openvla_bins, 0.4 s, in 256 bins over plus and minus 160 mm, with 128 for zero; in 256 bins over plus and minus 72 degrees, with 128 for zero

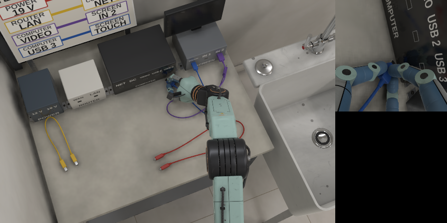R 12 -107 1584, -59 -29 75, 38 -92 -6, 8, tips 0 -15 145, 4 2 144, -13 10 145. Base. Camera 1454, 1 -36 -93

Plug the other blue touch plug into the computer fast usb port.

129 127 124 128 128 128 0 128 129 127 129 128 129 127 128 128 128 128 128
